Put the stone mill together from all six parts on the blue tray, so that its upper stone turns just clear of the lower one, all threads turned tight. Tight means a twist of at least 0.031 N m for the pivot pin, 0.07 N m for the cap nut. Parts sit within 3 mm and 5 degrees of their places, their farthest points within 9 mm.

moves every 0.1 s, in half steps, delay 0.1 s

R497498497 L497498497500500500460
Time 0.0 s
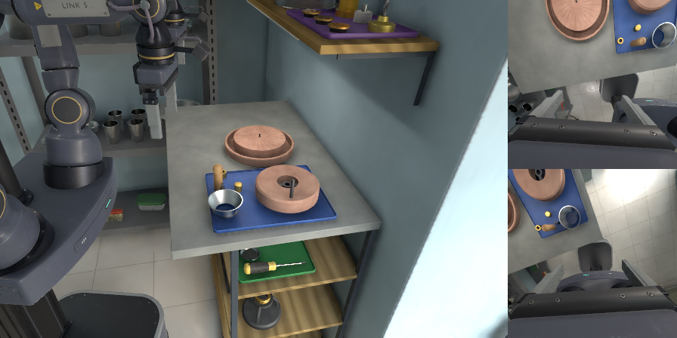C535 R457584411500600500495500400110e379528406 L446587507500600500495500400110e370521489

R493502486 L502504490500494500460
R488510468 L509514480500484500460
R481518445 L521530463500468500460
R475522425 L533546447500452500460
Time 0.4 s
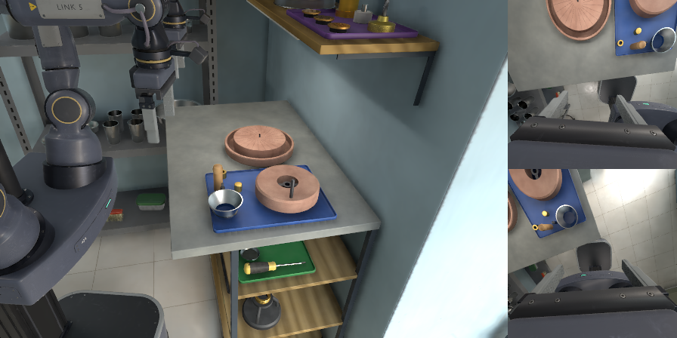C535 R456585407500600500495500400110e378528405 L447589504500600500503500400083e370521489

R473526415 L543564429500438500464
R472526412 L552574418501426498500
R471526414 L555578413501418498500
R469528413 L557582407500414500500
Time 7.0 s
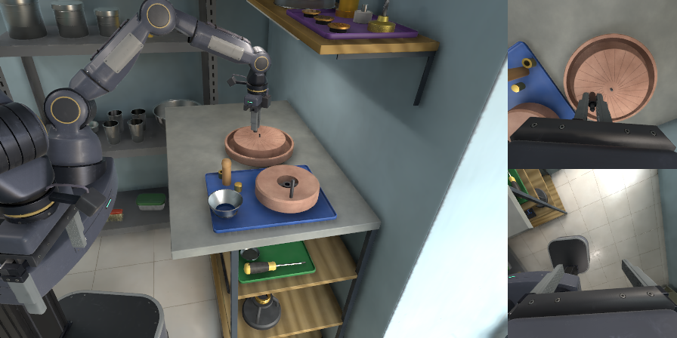C535 R432609333500600500495500400110e372517372 L508638516500600500533500595013e438549497

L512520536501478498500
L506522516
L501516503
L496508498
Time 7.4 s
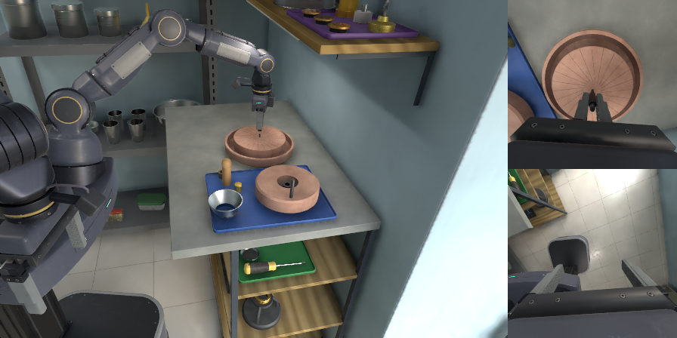C535 R432609333500600500495500400110e372517372 L511643524500600500516500599013e442555500

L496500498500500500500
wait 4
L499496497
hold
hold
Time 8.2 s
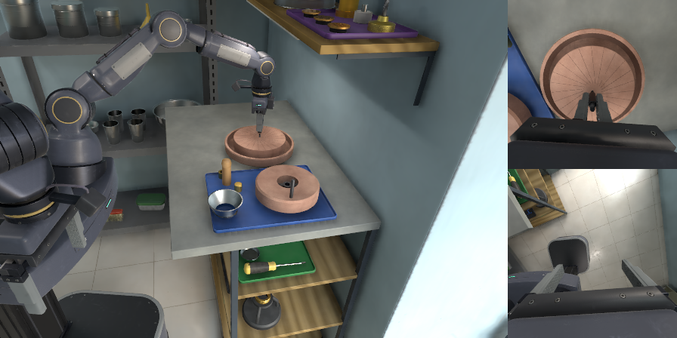C535 R432609333500600500495500400110e372517372 L511644524500600500516500599013e442556500

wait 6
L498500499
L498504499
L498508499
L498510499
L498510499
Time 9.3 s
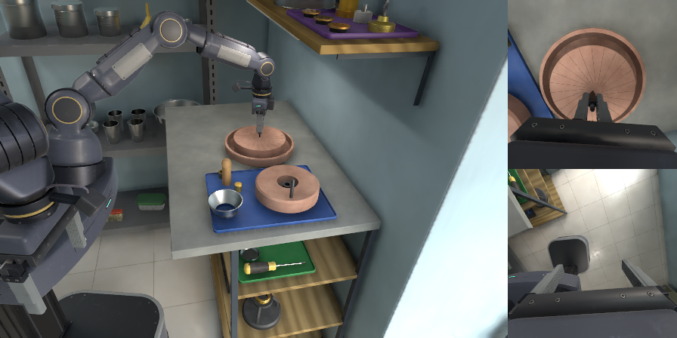C535 R432609333500600500495500400110e372517372 L511645524500600500516500599013e442556500

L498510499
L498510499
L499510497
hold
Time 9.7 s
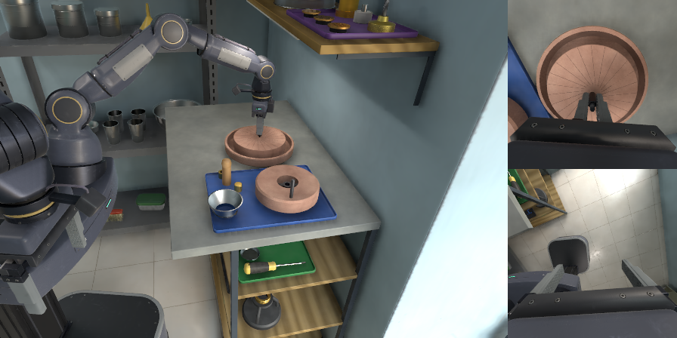C535 R432609333500600500495500400110e372517372 L511648524500600500516500599013e443557500

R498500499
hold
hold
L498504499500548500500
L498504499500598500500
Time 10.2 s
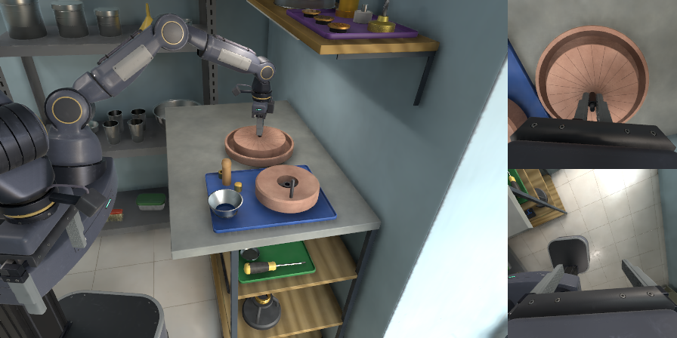C535 R432610333500600500495500400110e372517371 L511648524500600500516500599013e443558500

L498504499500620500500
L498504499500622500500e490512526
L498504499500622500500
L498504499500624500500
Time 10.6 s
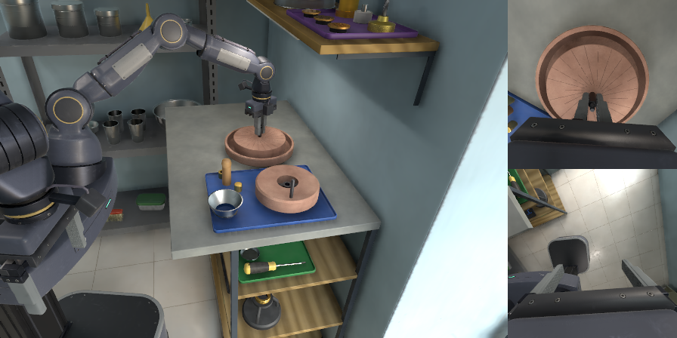C535 R432610333500600500495500400110e372517371 L511648524500600500579500561013e442559504

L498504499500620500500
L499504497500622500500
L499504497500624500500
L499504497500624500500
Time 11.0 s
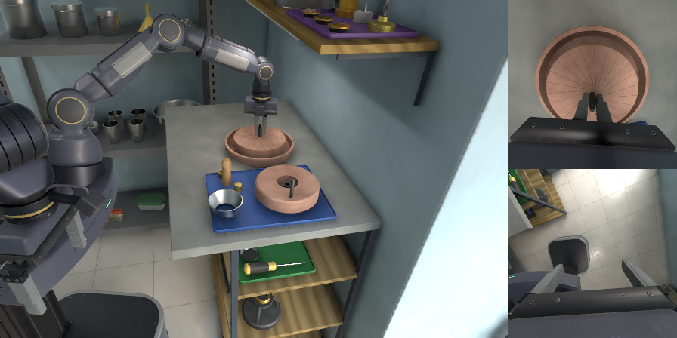C535 R432610333500600500495500400110e372517372 L511648524500600500598500479013e440561508

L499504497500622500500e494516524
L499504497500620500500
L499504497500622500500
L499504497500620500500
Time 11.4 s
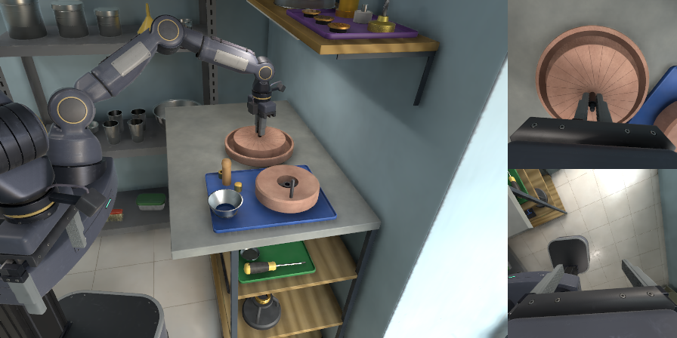C535 R432609333500600500495500400110e372517371 L511648524500600500545500411013e438563512

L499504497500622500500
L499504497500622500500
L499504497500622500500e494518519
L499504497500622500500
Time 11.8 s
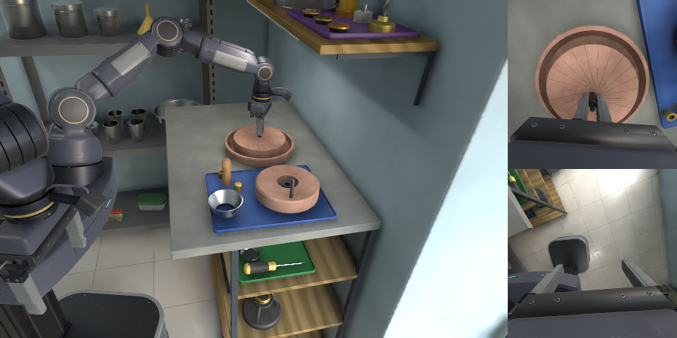C535 R432610333500600500495500400110e372517371 L511648524500600500461500408013e437565514

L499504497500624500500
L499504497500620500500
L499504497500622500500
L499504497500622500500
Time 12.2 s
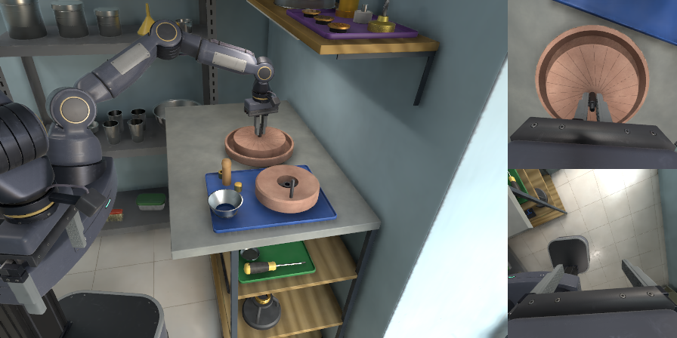C535 R432610333500600500495500400110e373517371 L511648524500600500405500470013e436568518

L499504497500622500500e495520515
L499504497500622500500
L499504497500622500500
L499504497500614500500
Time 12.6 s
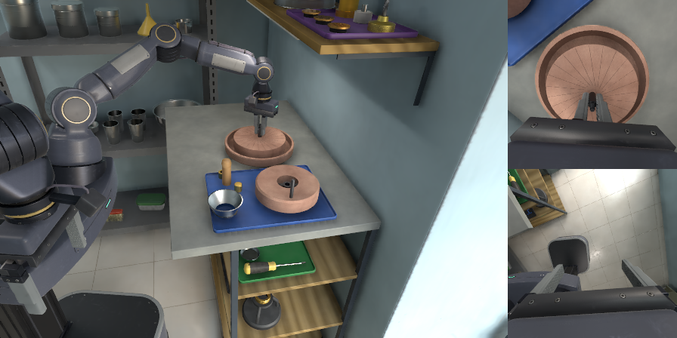C535 R432610333500600500495500400110e373517371 L511648524500600500416500554013e435571520

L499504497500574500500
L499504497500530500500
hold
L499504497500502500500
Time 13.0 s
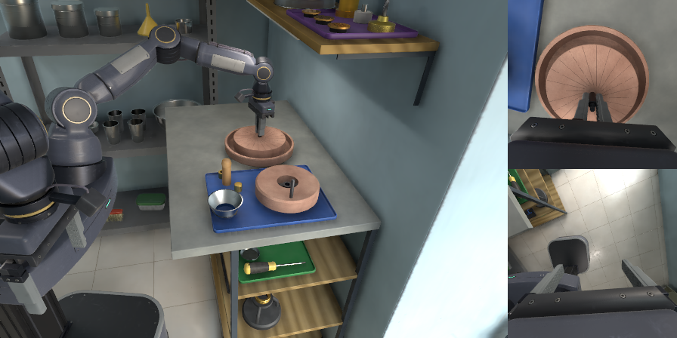C535 R432610333500600500495500400110e373517371 L511648524500600500456500590013e435572521

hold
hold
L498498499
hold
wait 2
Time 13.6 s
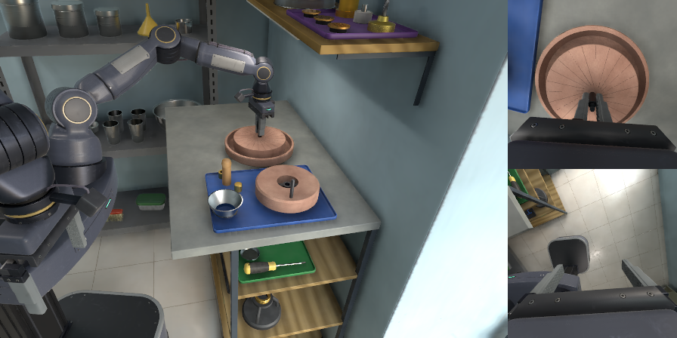C535 R432610333500600500495500400110e372517371 L511648524500600500456500590013e435572521

L498498499500500500510
L498498499500500500509
hold
hold
L498498499500496500500
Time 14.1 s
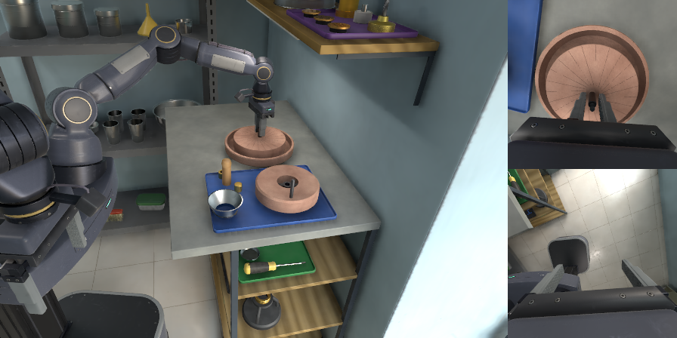C535 R432610333500600500495500400110e372517371 L511648524500600500456500590022e435572521

L499500497500464500500
L497502497500420500500
L497502497501396498500
L499500497501390498500
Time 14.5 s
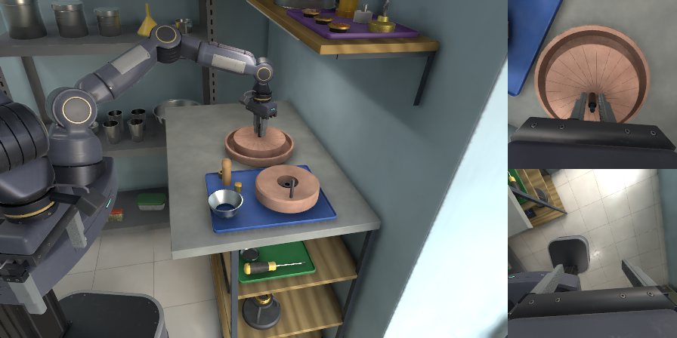C535 R432610333500600500495500400110e372517371 L511649524500600500426500568022e435571521

L498498499500388500500
L498496499500386500500e504492491
L499496497500388500500
L496496498500388500500
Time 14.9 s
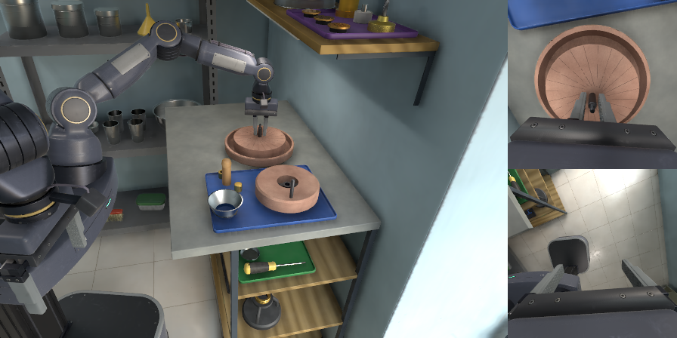C535 R432609333500600500495500400110e372517372 L511649524500600500400500493022e436568518

L498498499500388500500
L498498499500388500500
L498496499501388498500
L499496497501388498500e502492490
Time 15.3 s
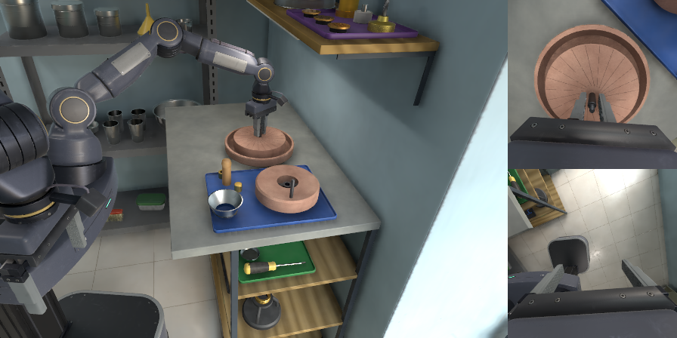C535 R432610333500600500495500400110e372517371 L511649524500600500437500422022e437566516

L497496497500388500500
L498498499500390500500
L498496499500390500500
L498498499498388499500
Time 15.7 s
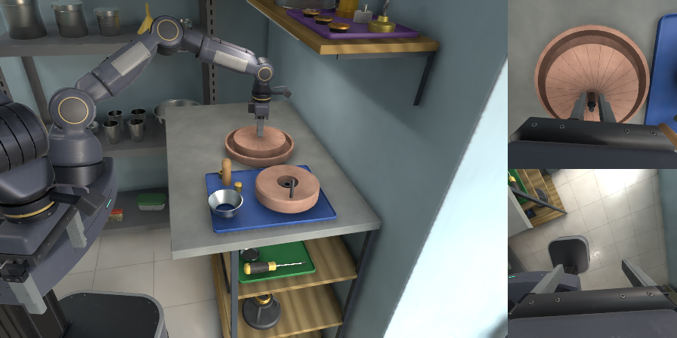C535 R432610333500600500495500400110e372517372 L511649524500600501513501401022e438564513

L498496499498388499500
L498496499500388500500
L499496497500388500500
L498498499500388500500e506494487
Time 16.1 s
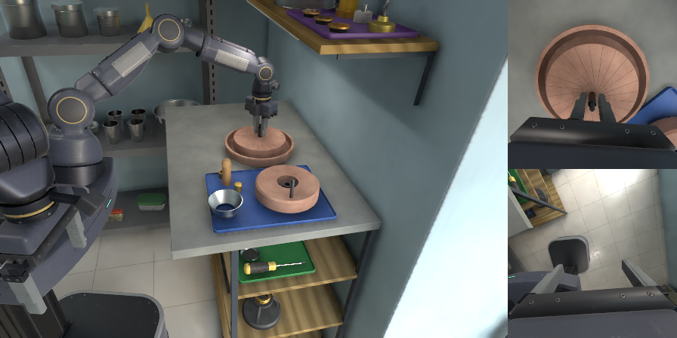C535 R432610333500600500495500400110e372517372 L511648524500600500581500442022e439561509

L496498498500388500500
L496498498500394500487
L498498499500424500500
L498498499500468500500
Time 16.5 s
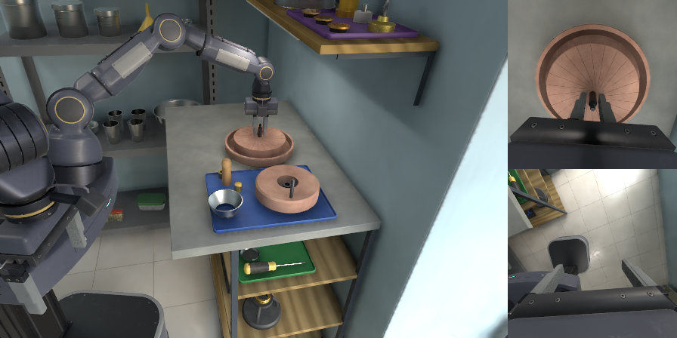C535 R432610333500600500495500400110e372517372 L511648524500600500599500516022e441559506

hold
hold
hold
L496498498500504500500
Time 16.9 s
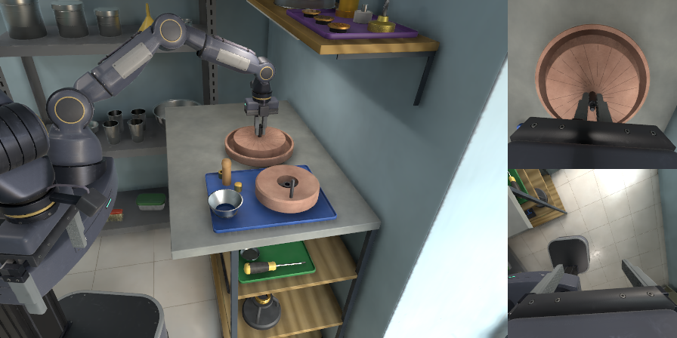C535 R432610333500600500495500400110e372517371 L511648524500600500597500522013e441559505

L496498498500536500496
L496498498500580500504
L498498499500606500500
L498498499500612500500e493512521
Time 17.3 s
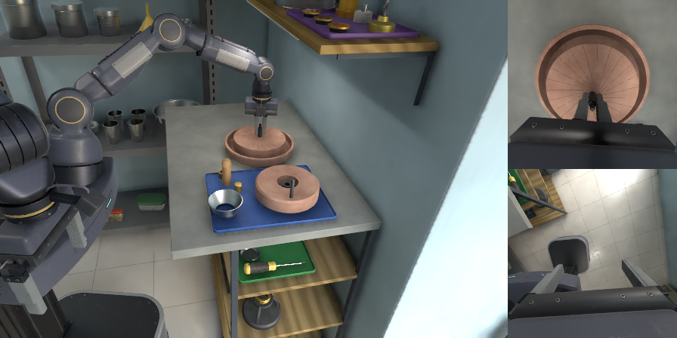C535 R432610333500600500495500400110e372517372 L511648524500600500599500485013e441560506

L498498499501612498500
L498498499501612498500
L498498499500612500500
L499498497500610500500
